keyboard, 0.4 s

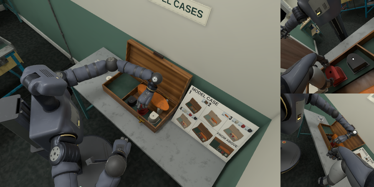R -95 852 264, 0 100 0, 4 0 100, 76, tips 15 1 125, 21 92 126, 4 93 126, -12 93 122, -27 92 108. L 20 1006 633, 0 100 0, 69 0 72, 40, tips 15 -19 125, 23 -74 126, 7 -74 125, -10 -40 66, -21 -39 60. Base. Camera 1122, 0 81 59, 100 0 0

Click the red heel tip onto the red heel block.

L> x13 thumb 0 -5 0 index 0 6 0 middle 0 -3 0
